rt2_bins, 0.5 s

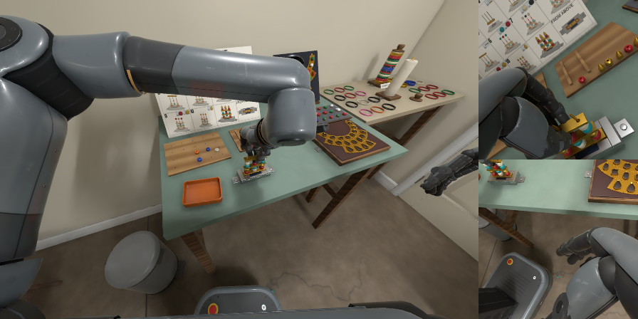R 266 -435 1015, -60 47 -65, 79 25 -56, 96, tips 17 -13 122, 29 106 123, 6 107 125, -18 107 121. L 460 -64 940, 5 2 -100, -93 -37 -6, 9, tips 16 -33 124, 24 -58 125, 6 -59 125, -14 -43 56. Base. Head -2 46. Camera 131 -3 1267, 69 -3 -72, -4 -100 0

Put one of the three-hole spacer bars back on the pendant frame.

0 128 128 128 128 128 128 0 128 128 128 128 128 128 128 128 128 128 128 128 128 128 127 128 128 128 255 126 136 131 129 123 130 128 125 130 128 128 128 128 128 128 128 128
